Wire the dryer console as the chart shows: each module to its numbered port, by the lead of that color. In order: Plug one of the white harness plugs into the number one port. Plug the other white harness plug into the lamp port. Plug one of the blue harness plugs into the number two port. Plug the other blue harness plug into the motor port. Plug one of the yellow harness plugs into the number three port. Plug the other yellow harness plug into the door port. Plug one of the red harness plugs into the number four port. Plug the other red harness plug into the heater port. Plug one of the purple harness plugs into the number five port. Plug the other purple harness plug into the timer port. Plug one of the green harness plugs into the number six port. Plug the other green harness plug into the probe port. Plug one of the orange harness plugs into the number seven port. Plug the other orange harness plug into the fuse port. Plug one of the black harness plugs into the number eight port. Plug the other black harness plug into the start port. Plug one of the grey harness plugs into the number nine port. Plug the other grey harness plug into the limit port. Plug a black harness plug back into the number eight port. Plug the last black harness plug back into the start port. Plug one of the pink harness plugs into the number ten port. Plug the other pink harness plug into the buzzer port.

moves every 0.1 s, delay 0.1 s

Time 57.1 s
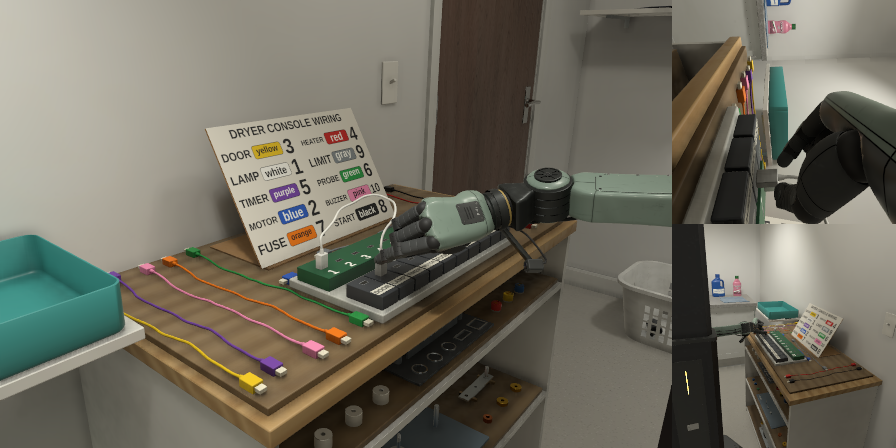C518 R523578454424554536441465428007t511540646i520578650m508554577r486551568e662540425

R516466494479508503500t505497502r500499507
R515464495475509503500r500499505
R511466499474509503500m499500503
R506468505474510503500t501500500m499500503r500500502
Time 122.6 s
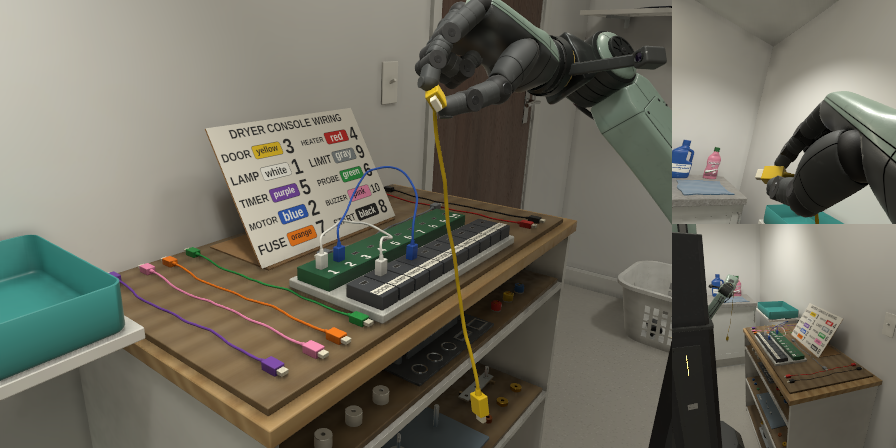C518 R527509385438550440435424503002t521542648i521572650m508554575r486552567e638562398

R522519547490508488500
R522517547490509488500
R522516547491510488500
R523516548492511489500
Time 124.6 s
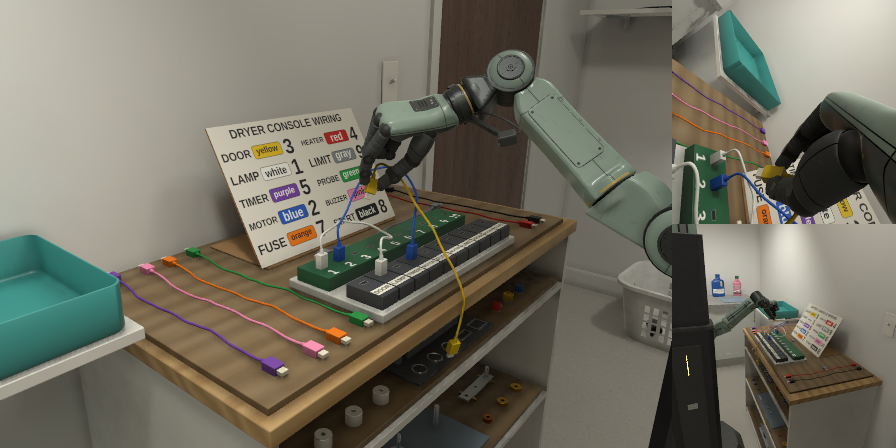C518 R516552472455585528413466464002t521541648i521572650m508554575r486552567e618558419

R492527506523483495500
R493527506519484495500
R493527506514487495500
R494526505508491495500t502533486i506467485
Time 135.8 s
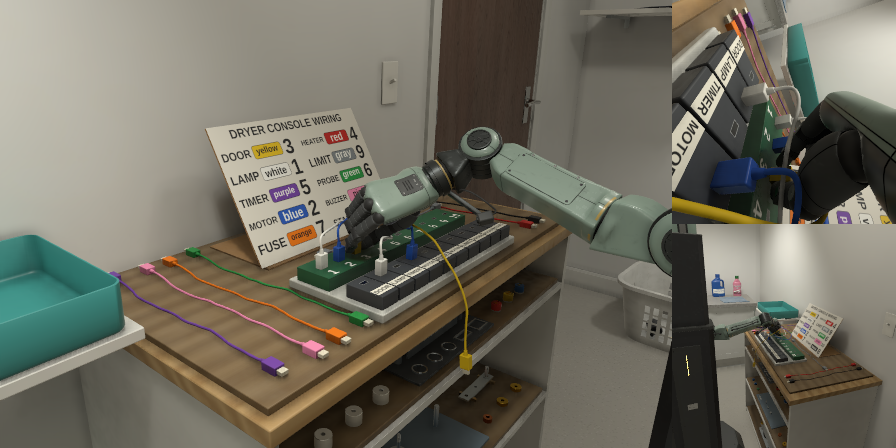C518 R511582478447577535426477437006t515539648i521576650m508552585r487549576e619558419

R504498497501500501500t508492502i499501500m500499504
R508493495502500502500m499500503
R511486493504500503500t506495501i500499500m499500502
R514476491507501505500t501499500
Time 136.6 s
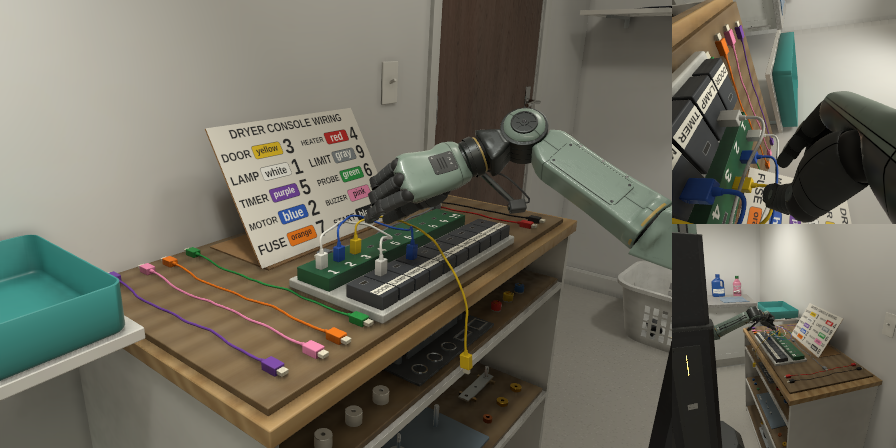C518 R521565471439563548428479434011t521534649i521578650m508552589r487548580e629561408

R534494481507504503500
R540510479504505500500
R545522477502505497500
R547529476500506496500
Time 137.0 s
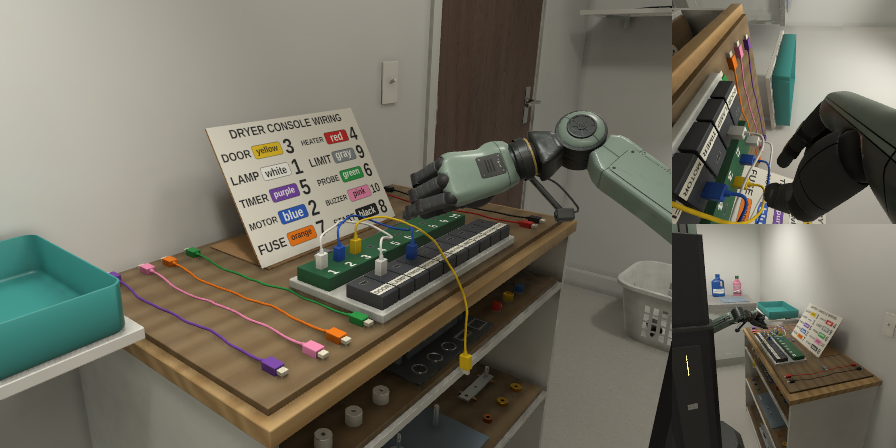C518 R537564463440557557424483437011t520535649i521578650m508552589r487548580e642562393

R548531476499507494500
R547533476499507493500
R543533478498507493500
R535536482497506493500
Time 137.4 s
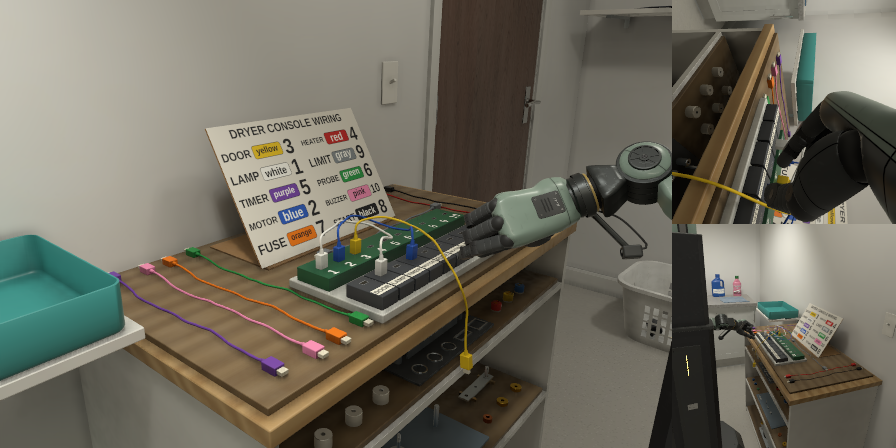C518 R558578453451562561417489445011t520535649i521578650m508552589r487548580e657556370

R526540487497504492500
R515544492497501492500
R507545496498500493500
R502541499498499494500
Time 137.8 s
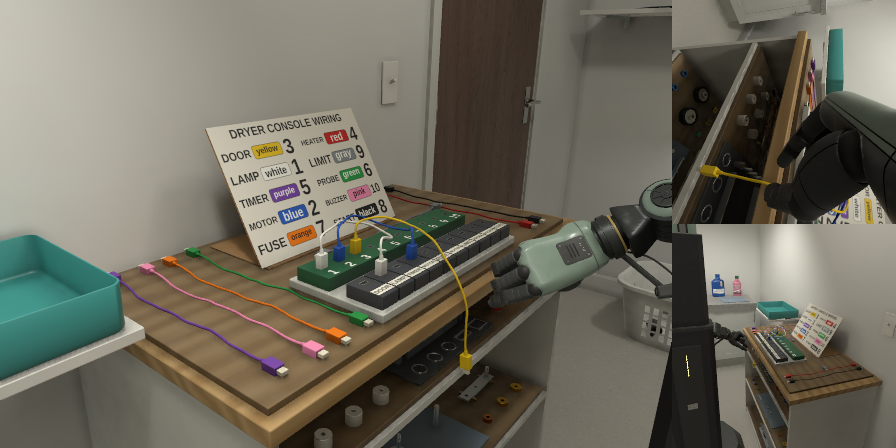C518 R568596448460569560414495449011t520535649i521578650m508552589r487548580e662551360

R501535499498499495500
R501525499498499496500
R501516499
R500507500
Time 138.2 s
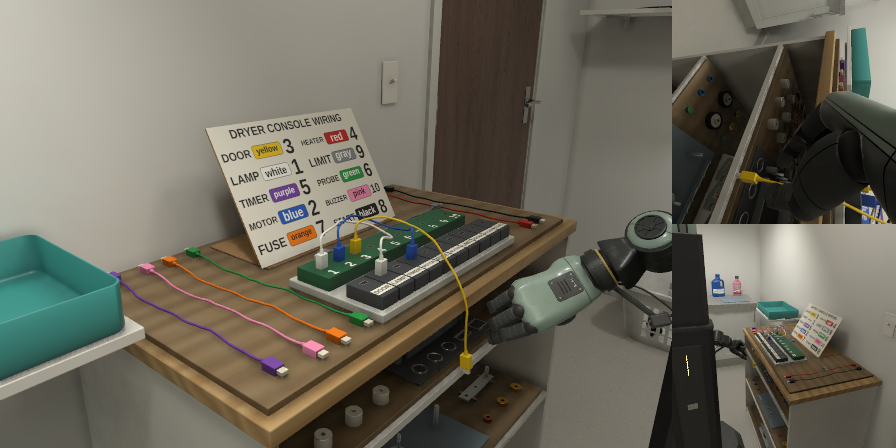C518 R569610447464573558415500447011t520535649i521578650m508552589r487548580e661553363

hold
hold
hold
R497504503500497499500t499497500i499503500
R493509506501495499500
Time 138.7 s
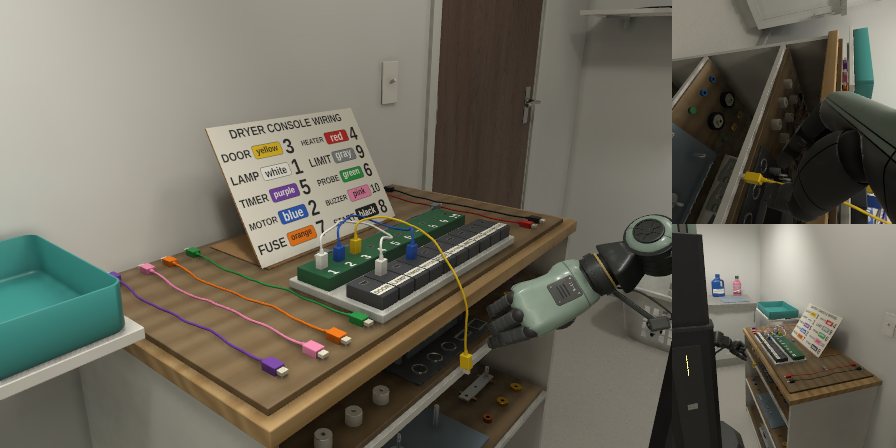C518 R569611447464573558415500447011t520535649i521578650m508552589r487548580e661553363

R489514509501492499500
R486517510501489499500i500501500
R485518512501488499500t500499500
R486518512501489500500
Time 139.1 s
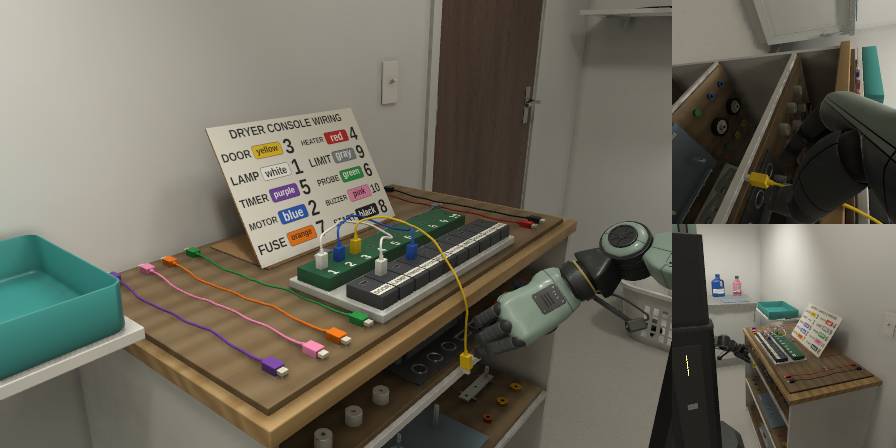C518 R563618451457573554423503436015t519532649i520580650m508552590r487548580e655556370

R488516511500493500500
R491513509500496500500
R494509506
R496506504
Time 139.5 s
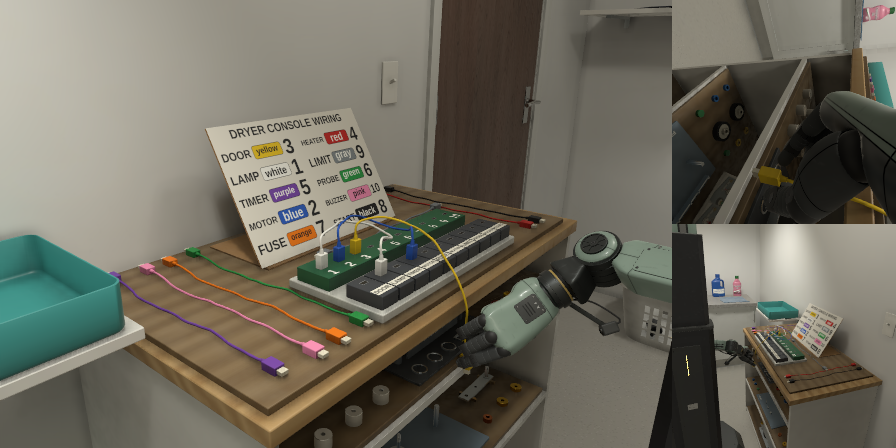C518 R558625456452572550430503428015t519532649i520580650m508552590r487548580e649560380

R497503502
hold
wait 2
Rt500504500i500496500
Rt500505500i500494500
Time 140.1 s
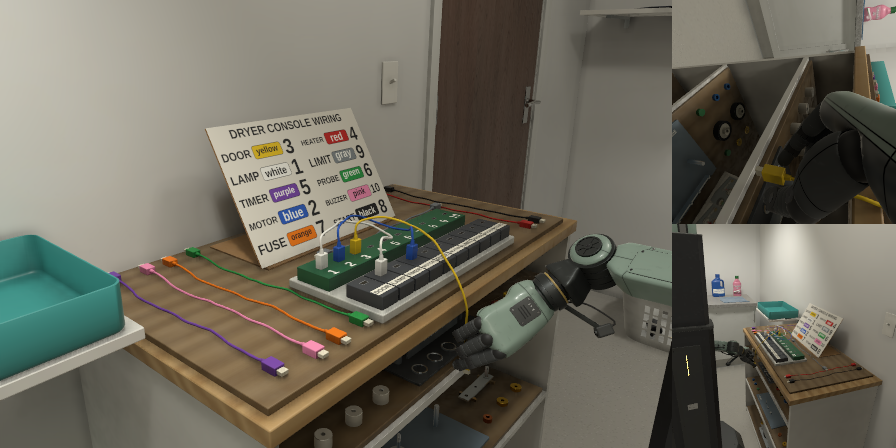C518 R557626456452572550430503429015t519532649i520580650m508552590r487548580e648560382

Rt500505500
Rt500504500i501494500
Rt500504500i501494500
Rt500504500i501494500
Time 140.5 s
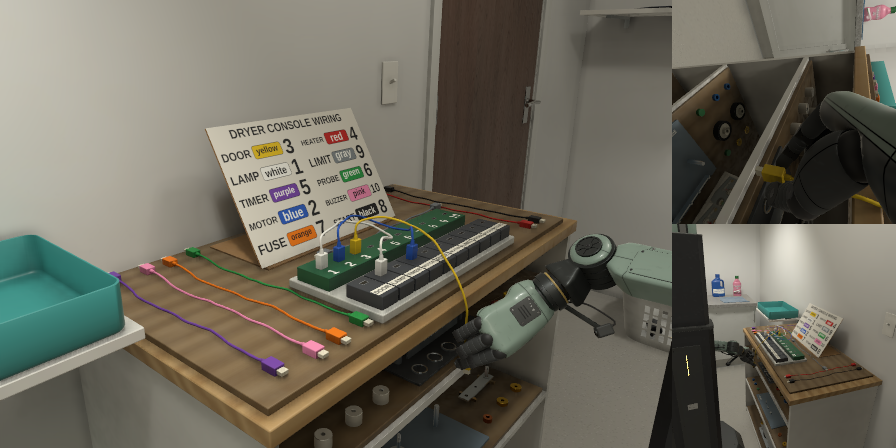C518 R557626456452572550430503429007t519537649i521574650m508552590r487548580e648560382

Rt500504500i501494500
Rt500500499i500497500
Rt501512496i502487495m500500498r500500498
Rt503525491i504476489m501500496r500500496
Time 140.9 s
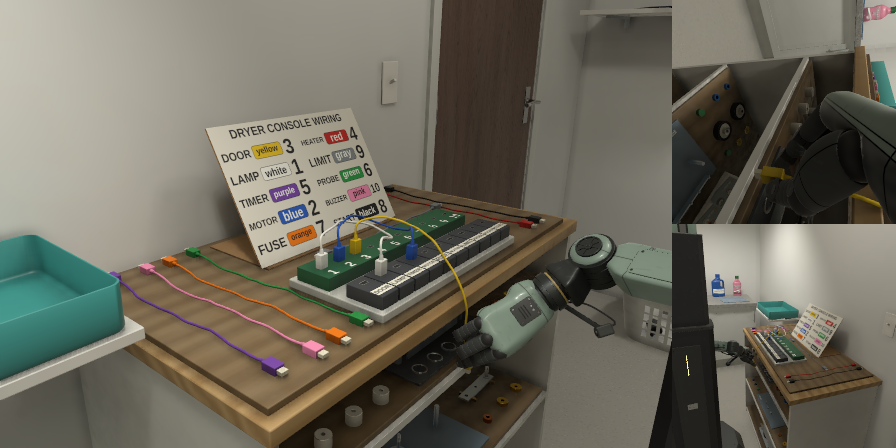C518 R557626456452572550430503429002t519539649i522569651m507552590r487548580e648560382

Rt504534486i506469484
Rm500500496r500500496
Rm500500496r500500497
Rm500500496r500500497
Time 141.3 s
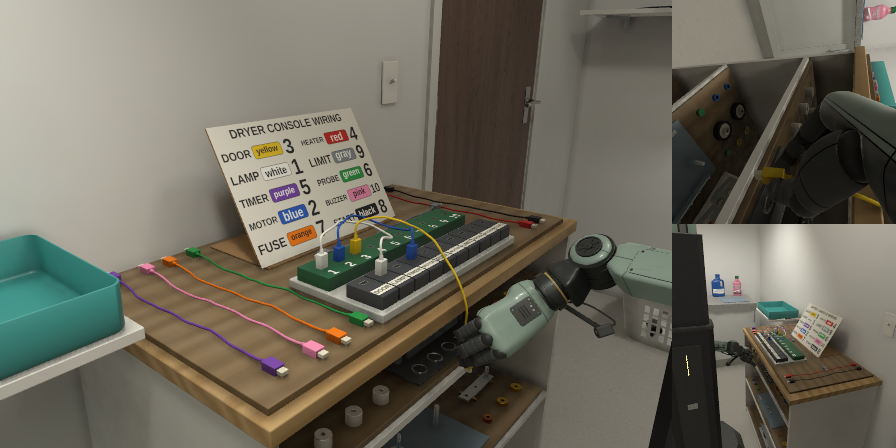C518 R557626456452572550430503429000t518541648i522566650m508552585r487548576e648560382

Rt506532487m500500496r500501497
hold
Rm500500496r500501497
R502499499
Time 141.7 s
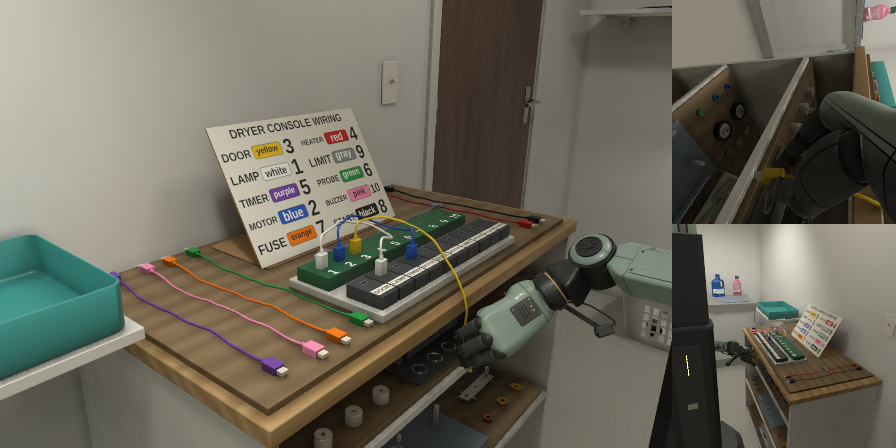C518 R557626456452572550430503429000t518542648i522566650m508552580r487549572e648560382

R505497496m500501497r500501497
R509494492500501500500
R513489488501502500500
R513481484501502499500t507532487m500501499r500502499
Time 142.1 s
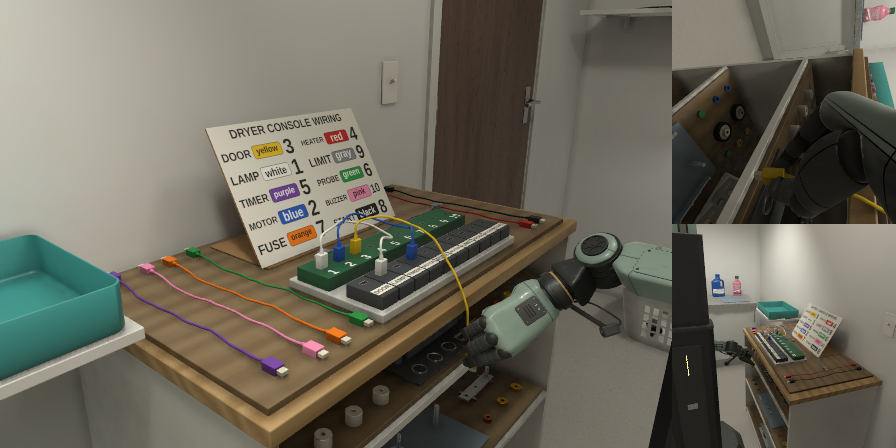C518 R559624455452572550430503429000t518542648i522566650m508553577r487550569e649559379

R510471482501501497500
R503461483502501494500
R494451485503501492500
R489446486503502492500
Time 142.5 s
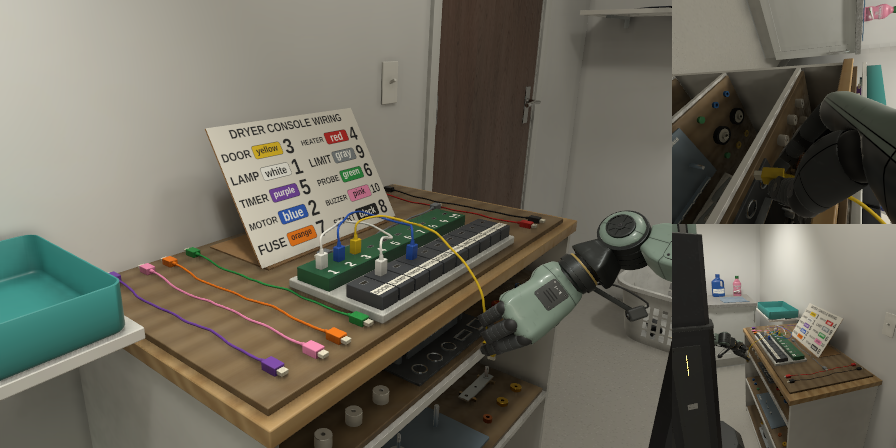C518 R564612447457573553428508431000t518542648i522566650m508554576r486552568e657556371

R487446488503505494500
R484448488503507496500
R481450489503510499500
R479453490502512501500
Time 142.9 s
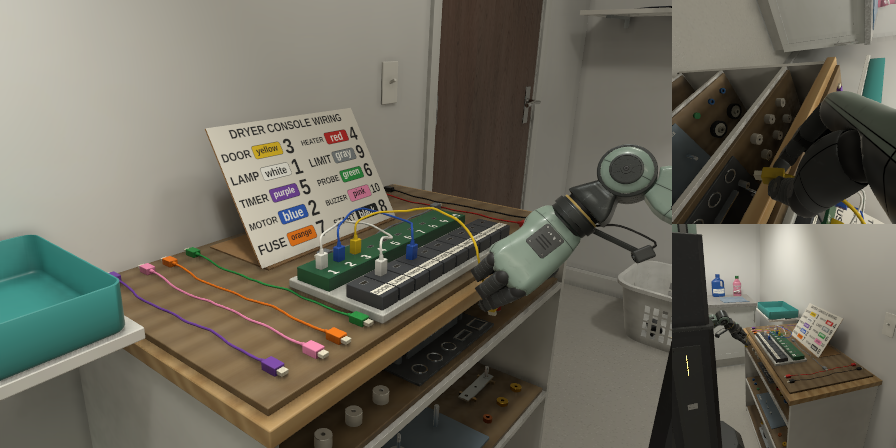C518 R559588442468574559425519436000t518542648i522566650m508554576r486552568e663557379

R473458492501514503500
R466464494500516505500
R460468496498518507500
R454471498497521508500t508532486
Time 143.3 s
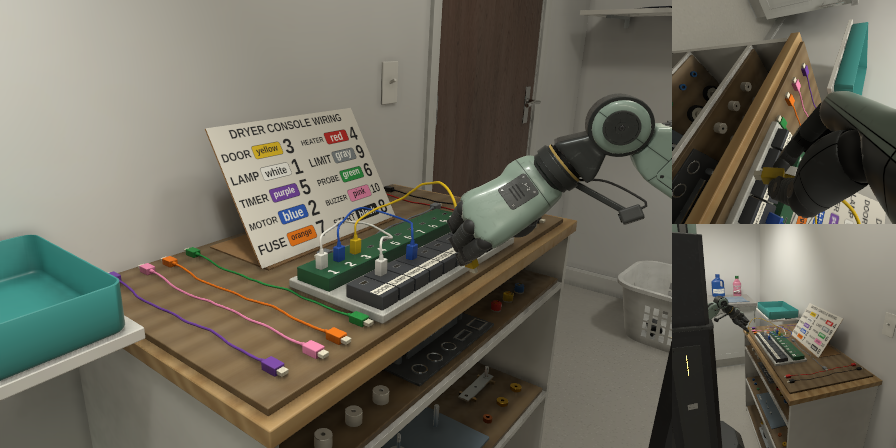C518 R547569438479572566413517454000t518542648i522566650m508554576r486552568e655560392

R450474499496524509500
R450475499496525511500
R452475500496526512500
R454476500496527512500
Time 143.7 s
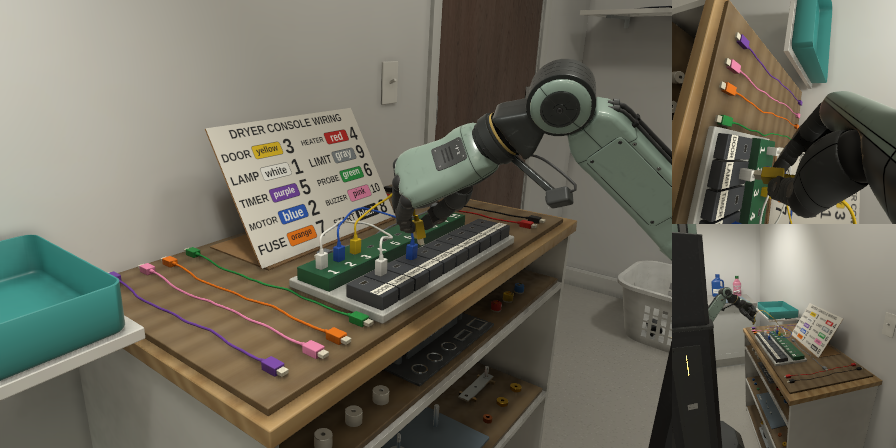C518 R527557438494574567401502488000t519542648i522566650m508554576r486552568e629561399

R458480501497528512500
R466491503499529510500
R476505506501529507500
R488520510504528505500
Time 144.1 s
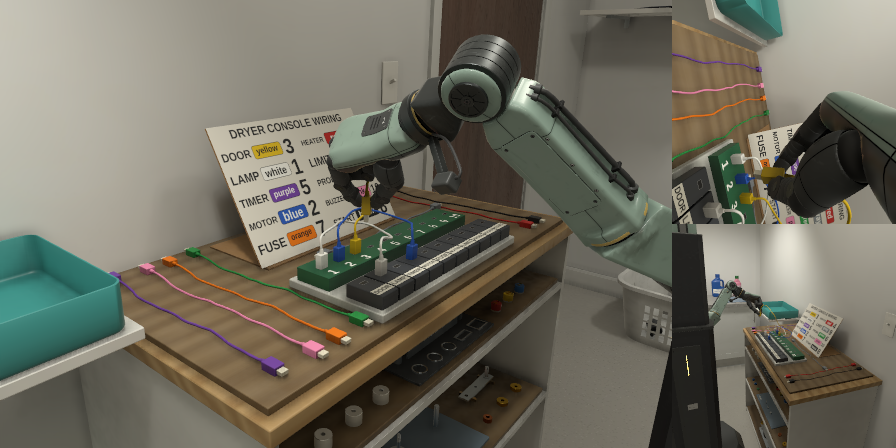C518 R509549438510577563406486531000t519542648i522567650m508554576r486552568e604556397

R498531513507526502500
R505537514508521499500
R507539513508515497500
R506535510506509495500
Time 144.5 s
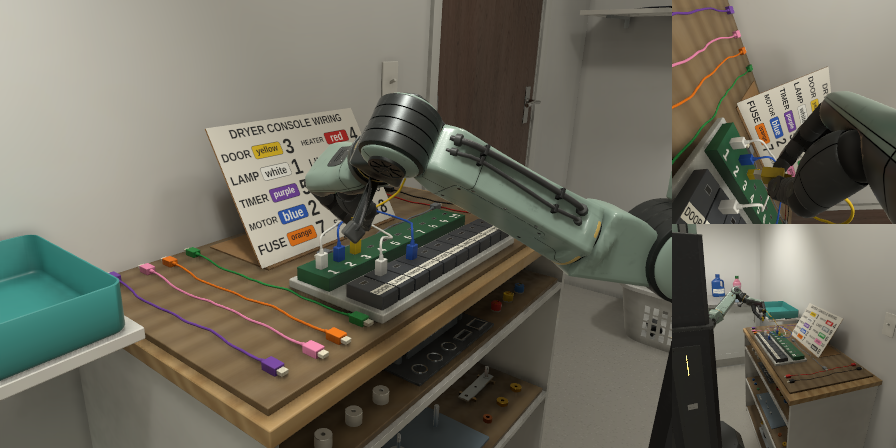C518 R508561443531572561426479563000t519542648i522567650m508554576r486552568e595553396

R505530507503505494500
R503523504501502494500
R502516502500500495500
R501509501
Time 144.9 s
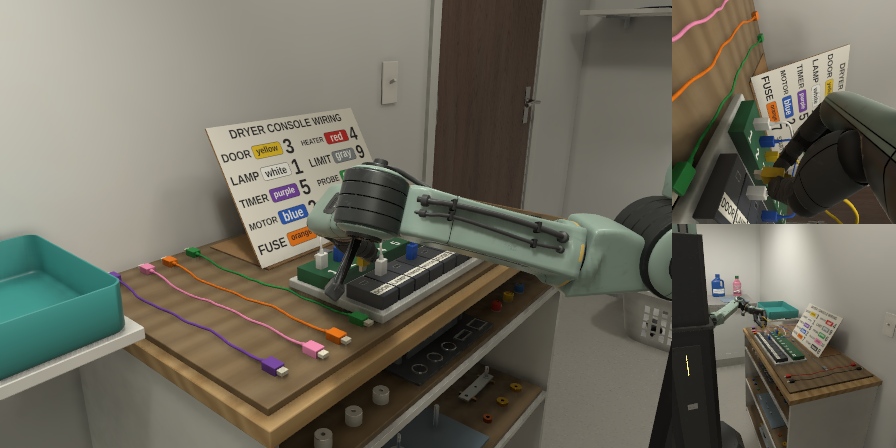C518 R510574446543565562430480569000t519542648i522567650m508554576r486552568e594552396

R501505501500499499500
R500502500
hold
R500500500499500500500
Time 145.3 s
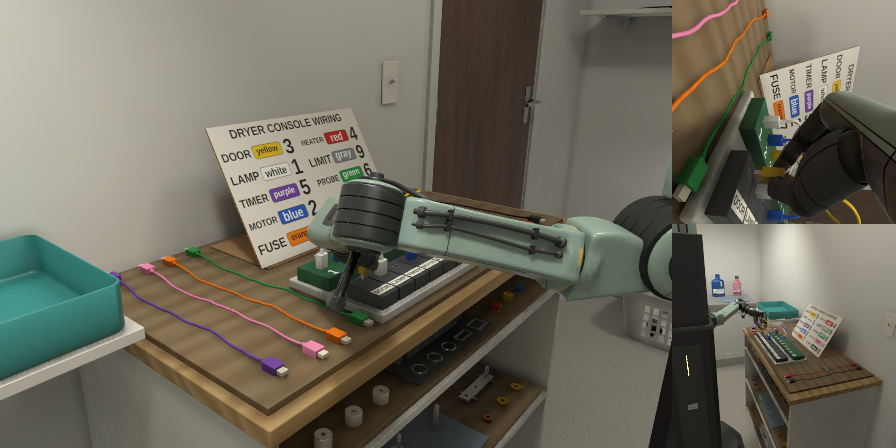C518 R510576447544564563429482568000t519542648i522567650m508554576r486552568e594552396

hold
hold
R500501500500500498500
R499503499500500497500
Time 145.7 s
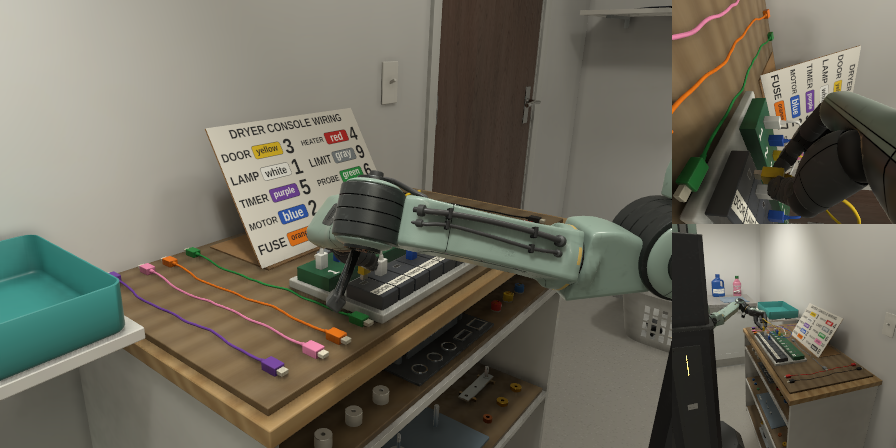C518 R510576447544565562429483569000t519542648i522567650m508554576r486552568e594552396

R499503499500500498500
R500502500
R500502500t509532486
R500504500500501500500
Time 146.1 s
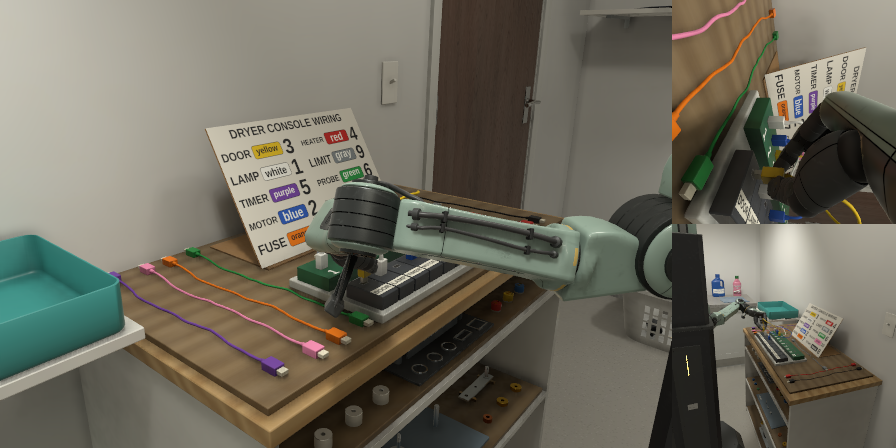C518 R510578446546563562429485569000t519542648i522567650m508554576r486552568e593552396

R500504500501502501500
R500504500503502503500
R500504500
hold
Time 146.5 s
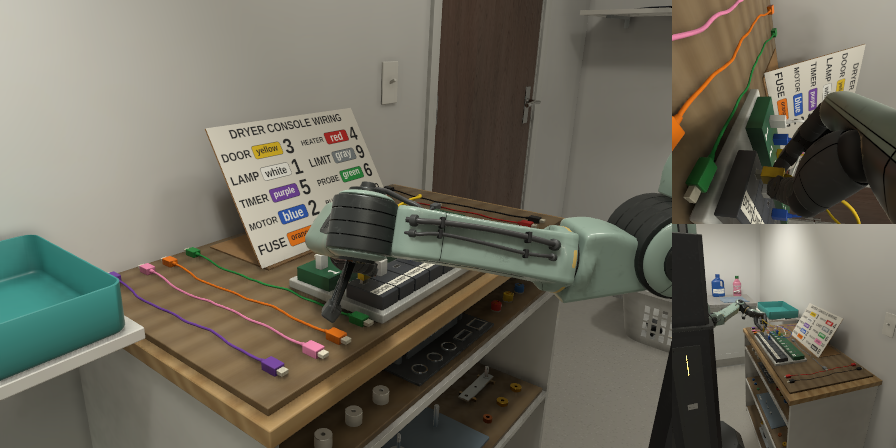C518 R510579446547563562431482570000t520542648i522566650m508554576r486552568e593551396

hold
R500504501498499500500
R500505502
R500506502
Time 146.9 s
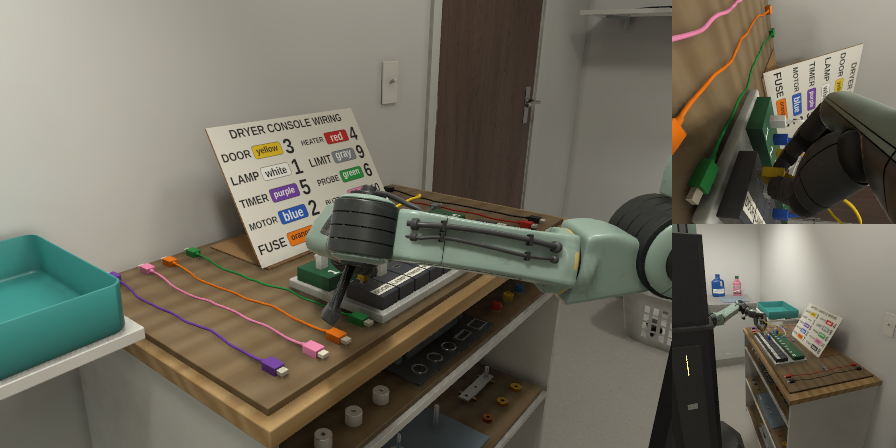C518 R510579446546563562431482570000t519542648i522567650m508554576r486552568e593551396

R500508501500501501500
R500509501502501503500
R501510501503501503500
hold
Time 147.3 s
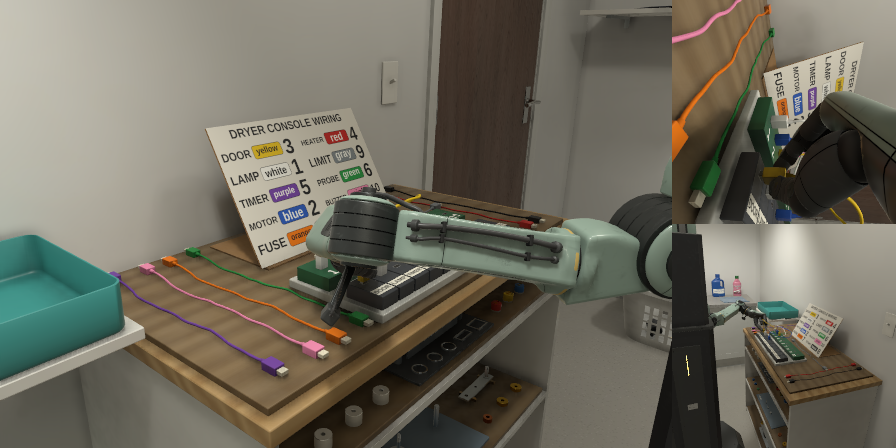C518 R510580447545564563432479570000t517543647i522567650m508554576r486552568e593551396

hold
R501508501t506530488i506467484
hold
R501508500500500500500
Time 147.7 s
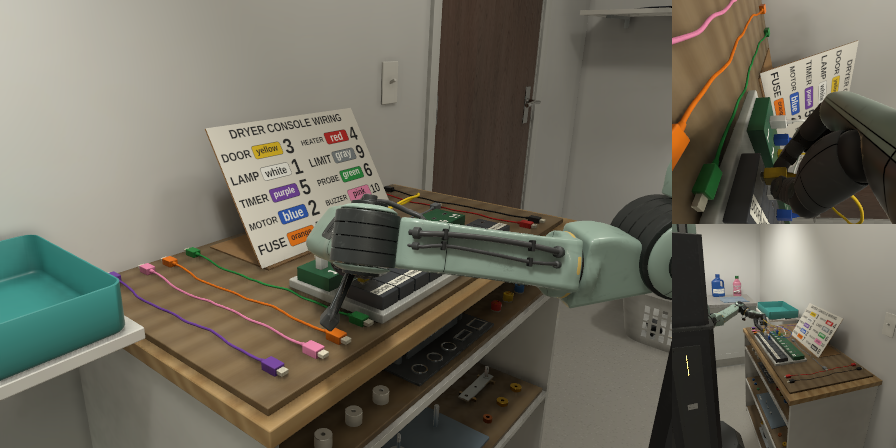C518 R510580447544563563432477570000t516544647i522568650m508554576r486552568e593552395

R502509499504500501500
R503510498507500502500
R503511498507500502500t510528488
R503512499505499501500
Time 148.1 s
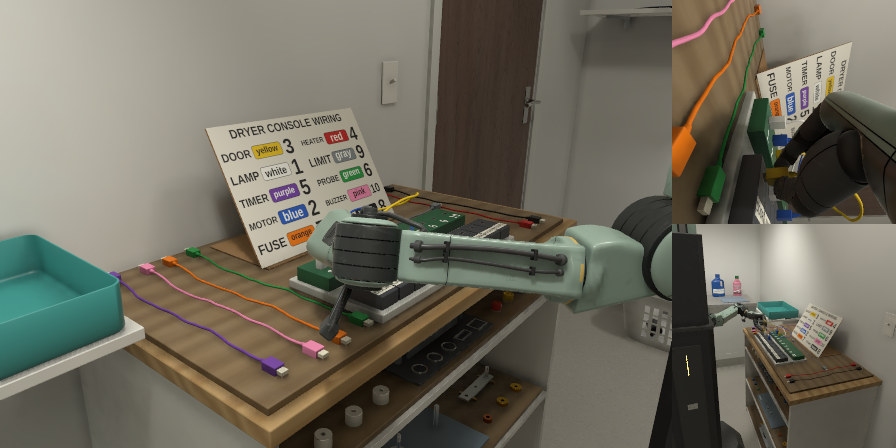C518 R510581446543561567433471569000t513545646i522569651m508554576r486552568e594552395

R503513500503499501500
R504514501502500501500
R504514502502500501500
R503514502502500501500
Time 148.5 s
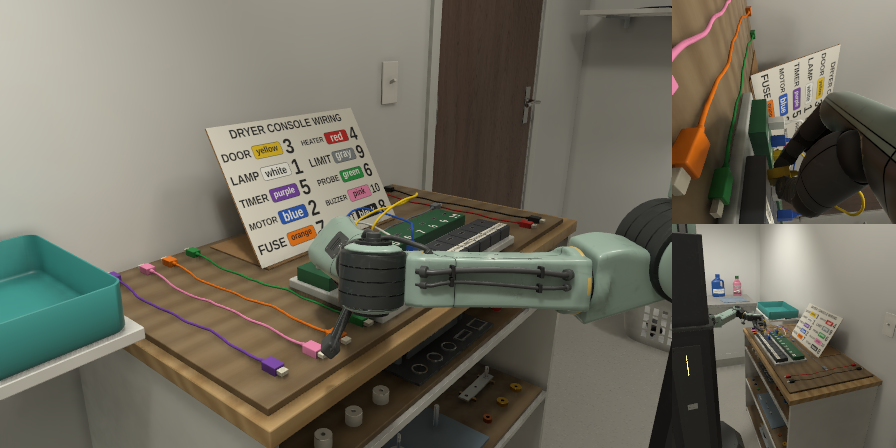C518 R510583446540557571434464566000t511547646i522569651m508554576r486552568e595552394

R502513501500500501500t512526490
hold
hold
hold
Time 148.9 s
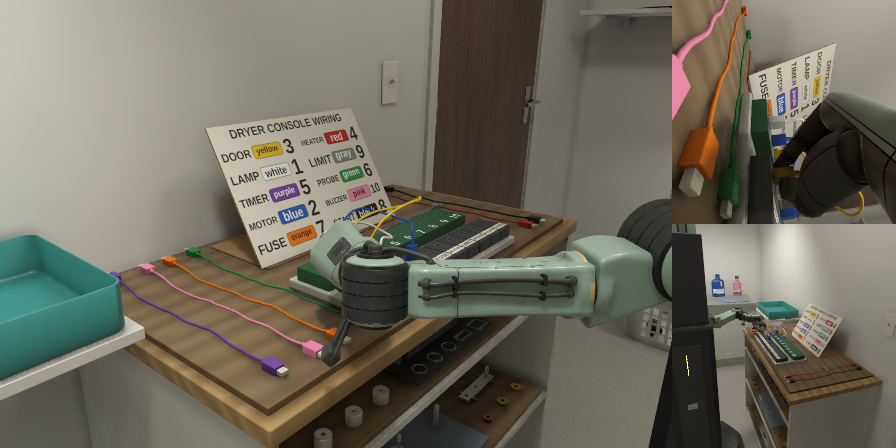C518 R510584445539557573435461565000t508548645i522569651m508554576r486552568e595552394

R501504501t513522492i506469485
R500499500t506510497i502485495
R500499500t499500500i501500500
Rt500500499i501501500
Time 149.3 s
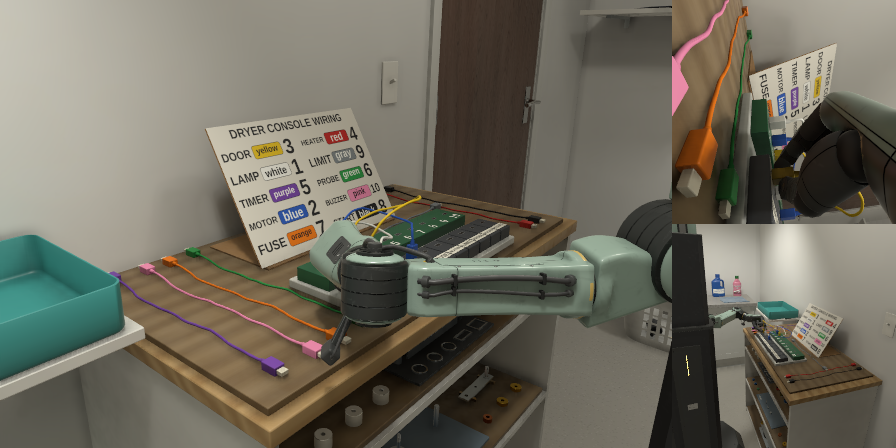C518 R510583445539557572435462566000t508547645i521569651m508554576r486552568e595553394

Ri500501500
Rt501500500i499500500
R499498499t500499500i499501499
R498494496500499501500t502494501i499506499m500500502r500499502
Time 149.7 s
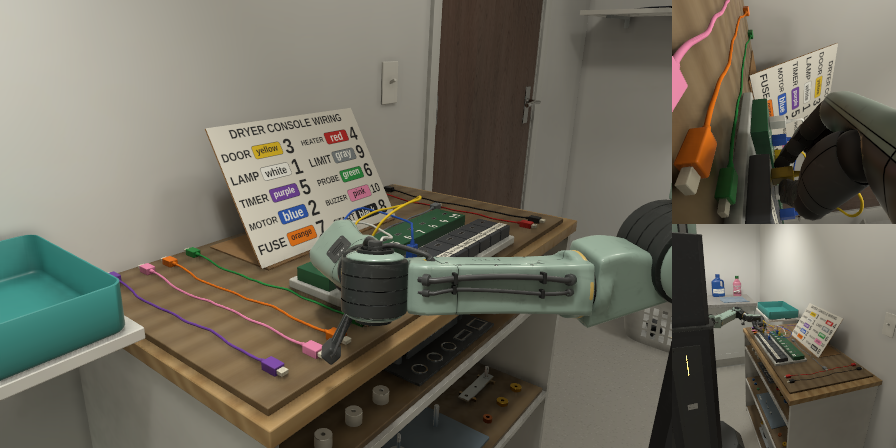C518 R510583445540557572435462566000t508546645i522572651m508554576r486552568e595553394

R497488493500499503500t507489503i499508499m500501505r500498506
R496482490498499504500t509490503i499506499m500500506r500499506
R494474487495498505500t507495502i499501500m500498509r500499507
R492466484493497505500t505499501i500499500m500498507r500499506
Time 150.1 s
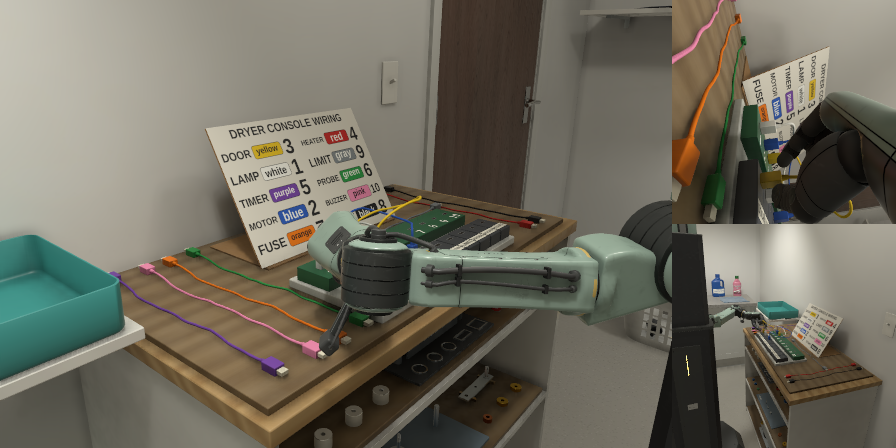C518 R509578443536559572435461565011t514536648i521579650m508555580r487550573e596553393

R491460480490495503500m500500503r500498505
R492457475488492501500i500499500m500500503
R495462467488487499500
R497471460488484497500
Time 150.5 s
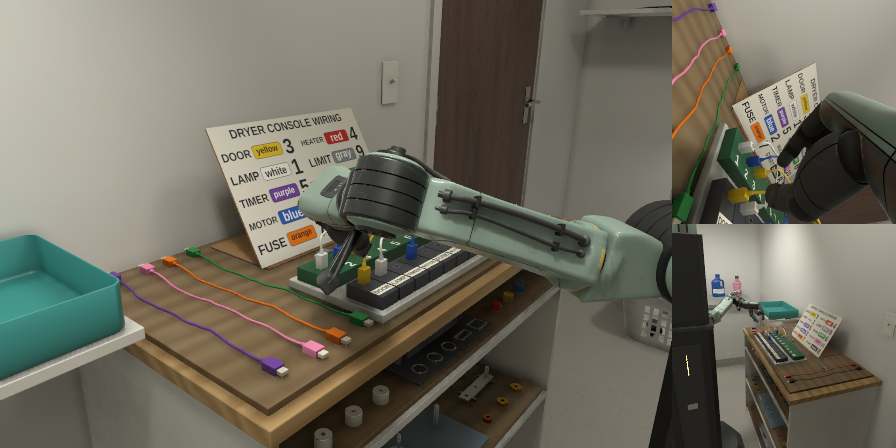C518 R504562433527571565432467565011t519535648i521578650m508553587r487549579e594552391

R500480457490483495500m500500501
R501487458493483493500
R501494467495486494500
R501497479497491496500
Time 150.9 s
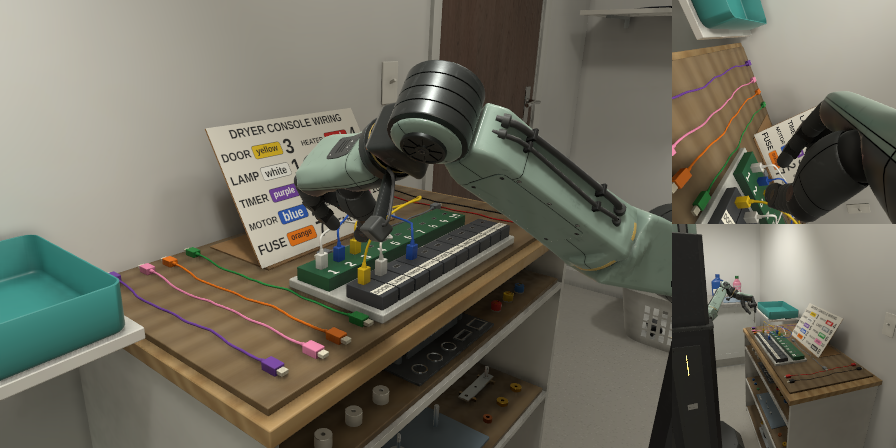C518 R504552415516579559415481549011t519535649i521578650m508552589r487548579e595552387

R501499491498496498500
hold
hold
hold
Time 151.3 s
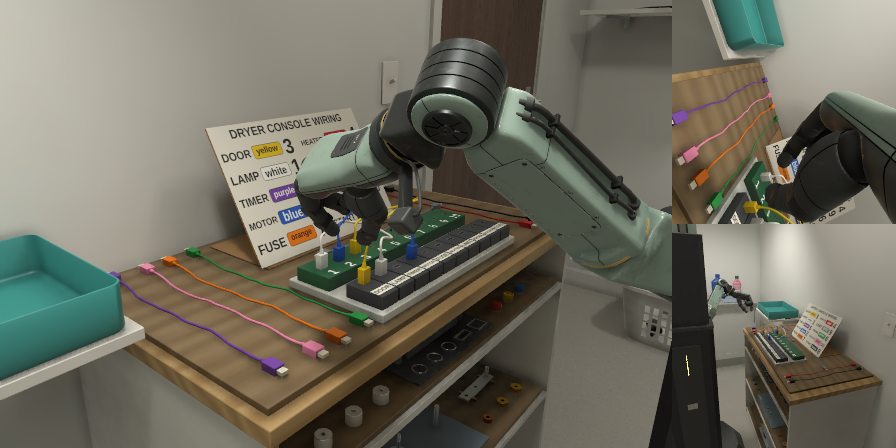C518 R504551409514580558410485542011t519535649i521578650m508552589r487548579e595552386

B497500500
B492500500
B486500500
B481500499
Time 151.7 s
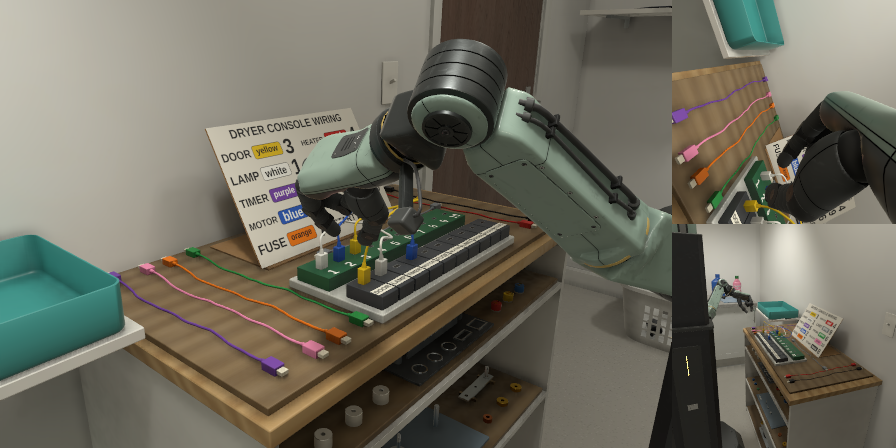C518 R504552410514580558410486542011t519535649i521578650m508552589r487548579e596552387

R501500501 B475500499
B470500499
B465500499
B461500498
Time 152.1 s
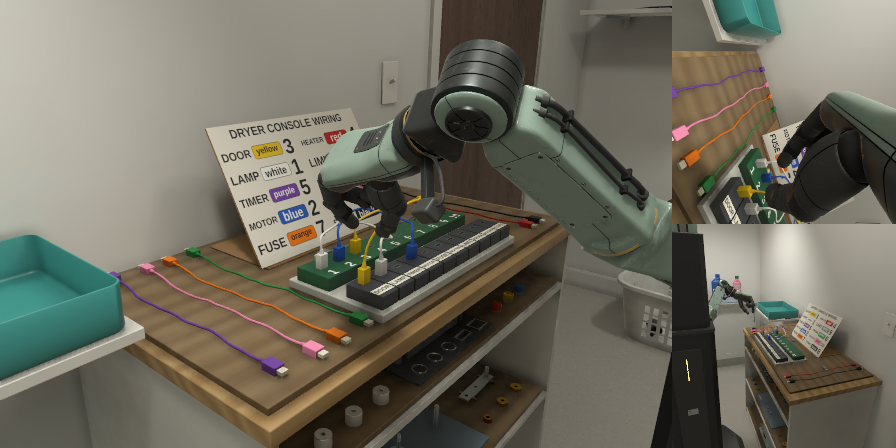C518 R511552418514580558410485542011t519535649i521578650m508552589r487548579e603552396

B456500498
B452500499
B448500499
B445500499
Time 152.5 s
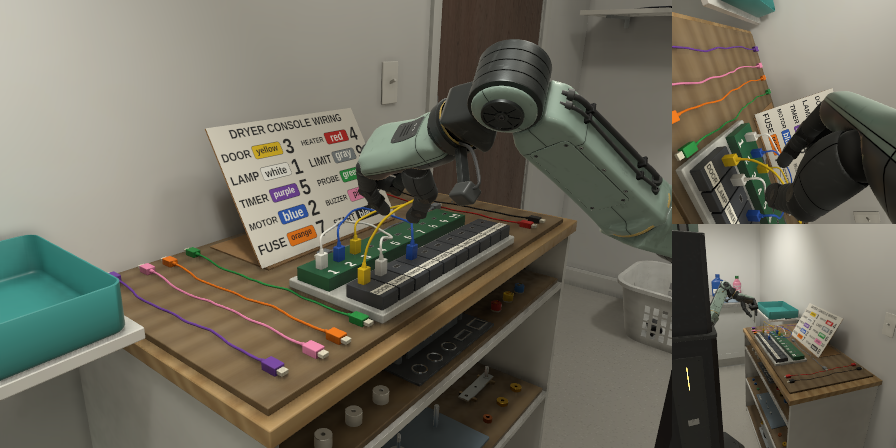C518 R523552434514580558411485542011t519535649i521578650m508552589r487548579e615552411

B443500499
B440500499
B438500498
B436500498
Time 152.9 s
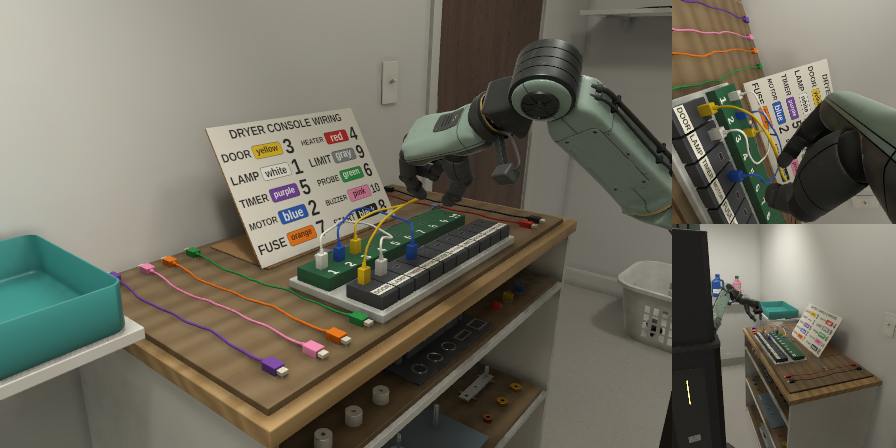C518 R540552454515580558411485543011t519535649i521578650m508552589r487548579e631552430

B436500498
B435500499
B435500499
B436500499
